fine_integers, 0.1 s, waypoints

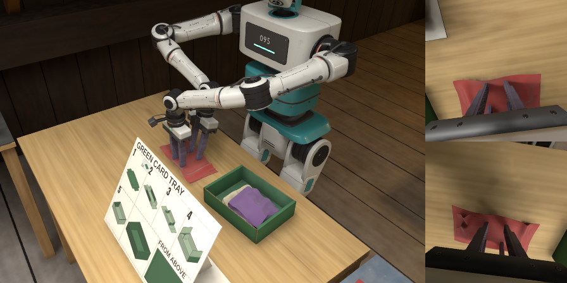R 400 -77 20, 27 -2 -96, 6 100 0, 44. L 469 -81 19, -1 0 -100, -6 -100 0, 44. Base. Camera 1053 871 920, -50 -64 -59, -79 62 0
39960,-7659,1971,843,28659,-138,4450,46948,-8130,1886,-31369,953,108,4360,0,0,0

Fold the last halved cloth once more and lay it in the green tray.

39960,-7660,1371,829,28655,-129,4450,46819,-8069,1286,-31369,963,95,4360,4,-1,1
